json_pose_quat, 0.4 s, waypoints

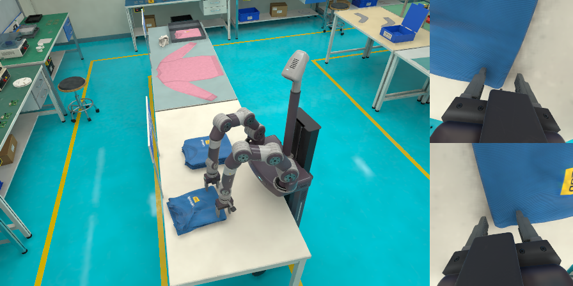R 394 -113 30, 6 0 -100, 100 0 6, 64. L 400 100 32, 7 0 -100, -100 -1 -7, 65. Base. Camera 776 1113 1536, -24 -71 -66, -93 36 -4
{"right": {"position": [0.394, -0.113, 0.030], "rotation": [0.021, 0.706, 0.707, 0.020], "gripper": 0.064}, "left": {"position": [0.400, 0.100, 0.032], "rotation": [0.025, -0.710, 0.703, -0.026], "gripper": 0.065}, "base": [0.000, 0.000, 0.000]}

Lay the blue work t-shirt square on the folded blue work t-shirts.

{"right": {"position": [0.394, -0.113, 0.016], "rotation": [0.022, 0.706, 0.707, 0.021]}, "left": {"position": [0.400, 0.101, 0.017], "rotation": [0.025, -0.710, 0.703, -0.027]}}
